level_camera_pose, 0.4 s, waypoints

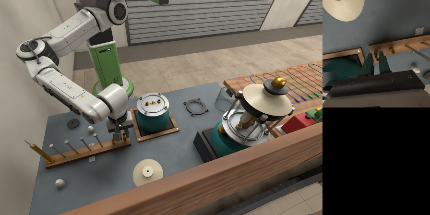R -141 565 340, 0 100 0, -95 0 -32, 19. Base. Camera 637, 3 75 67, 100 -4 0
R465641335500600500405500468019 B500500500

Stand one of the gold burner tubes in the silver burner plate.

R465643335500600500405500468014
